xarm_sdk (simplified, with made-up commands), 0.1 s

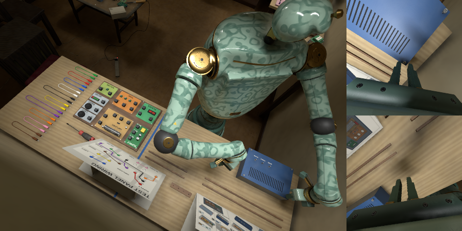R 359 -115 125, 0 0 -100, -84 -55 0, 15. L 573 204 114, 0 0 -100, 23 97 0, 18. Base. Camera 503 -465 1034, -42 16 -89, 17 98 10
right.set_servo_cartesian([358.6, -115.1, 125.5, 179.9, 0.0, -56.8])
right.set_gripper_position(114)
left.set_servo_cartesian([572.6, 204.4, 114.4, -179.7, 0.0, 166.5])
left.set_gripper_position(138)
base.move(0.0, 0.0, 0.0)

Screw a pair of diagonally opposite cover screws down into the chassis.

right.set_servo_cartesian([352.6, -83.3, 125.1, 179.9, 0.3, -37.3])
left.set_servo_cartesian([572.4, 204.4, 116.2, -179.8, 0.0, 185.5])
